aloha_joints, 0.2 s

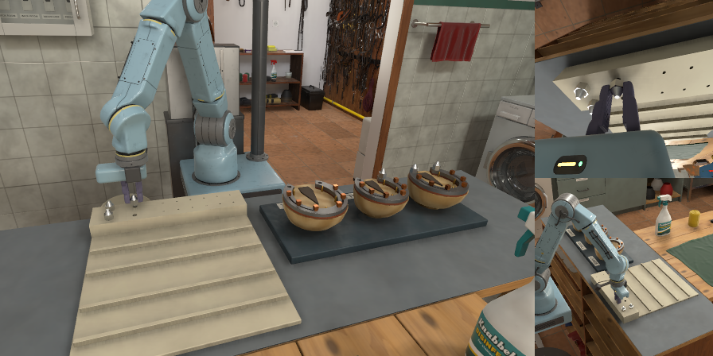R joints 30 19 -11 125 -5 42 -56, 363 -246 67, -1 0 -100, 0 100 0, 17. Torso joints 437. Base. Camera 1159 -196 486, -85 30 -44, 31 95 3
[0.523, 0.340, -0.188, 2.180, -0.092, 0.735, -0.973, 0.23, 0.437, 0.000, 0.000, 0.000]

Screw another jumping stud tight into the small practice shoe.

[0.486, 0.275, -0.186, 2.168, -0.145, 0.824, -0.971, 0.00, 0.437, 0.000, 0.000, 0.000]
